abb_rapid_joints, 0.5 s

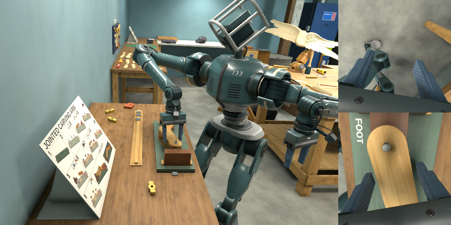R joints 108 29 -118 118 -87 59 20, 380 -65 82, 6 13 -99, 91 -42 0, 64. L joints 103 104 -93 130 94 -99 -84, 272 420 157, 0 0 -100, 94 -34 0, 60. Torso joints 375. Base. Camera 1149 627 631, -67 -63 -38, -70 71 6
T_ROB_R: MoveAbsJ [108.0,28.8,-118.0,118.0,-87.4,58.5,20.4], vmax, fine, tool0;
T_ROB_R: g_MoveTo 64.2;
T_ROB_L: MoveAbsJ [102.8,103.6,-93.3,129.9,93.6,-99.0,-83.5], vmax, fine, tool0;
T_ROB_L: g_MoveTo 60.1;
Set_torso [375.2];
Set_base [0.0,0.0,0.0];

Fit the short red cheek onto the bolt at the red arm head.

T_ROB_R: MoveAbsJ [113.0,27.1,-115.0,115.8,-77.7,65.9,17.0], vmax, fine, tool0;
T_ROB_L: MoveAbsJ [102.7,103.6,-93.4,129.9,93.4,-98.8,-83.6], vmax, fine, tool0;
Set_torso [376.1];
Set_base [-0.1,-0.2,0.0];
